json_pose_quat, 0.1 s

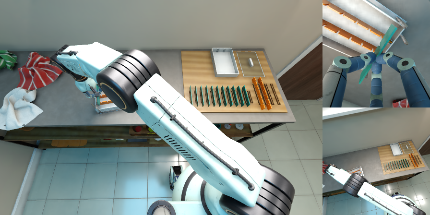R 422 532 103, 7 1 -100, -18 98 -1, 0, tips 0 -9 145, 5 4 145, -5 4 145. Base. Camera 31 210 739, 43 -1 -90, -1 -100 0
{"arm": {"position": [0.422, 0.532, 0.103], "rotation": [0.034, -0.089, 0.995, 0.000], "gripper": 0.000, "thumb": [0.000, -0.009, 0.145], "index": [0.005, 0.004, 0.145], "middle": [-0.005, 0.004, 0.145]}, "base": [0.000, 0.000, 0.000]}

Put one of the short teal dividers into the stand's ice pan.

{"arm": {"position": [0.422, 0.537, 0.083], "rotation": [0.036, -0.090, 0.995, 0.004], "gripper": 0.034, "thumb": [0.000, 0.017, 0.127], "index": [-0.025, -0.015, 0.115], "middle": [0.025, -0.014, 0.116]}}
